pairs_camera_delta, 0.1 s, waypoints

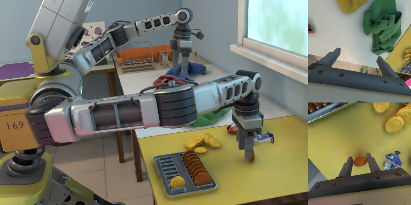R 267 138 938, 8 93 35, -8 -35 93, 42. L 104 -142 1315, -6 94 32, 21 33 -92, 110. Base. Camera 514, -7 -93 -35

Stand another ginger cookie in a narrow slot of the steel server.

R: position x=-15 y=-27 z=-8 rotation rx=+0.3 ry=+4.8 rz=+2.2 grip=-3 | L: position x=+0 y=+0 z=+0 rotation rx=+0.0 ry=+0.3 rz=-0.9 | base forward=+0 left=+0 turn_left=+0.0
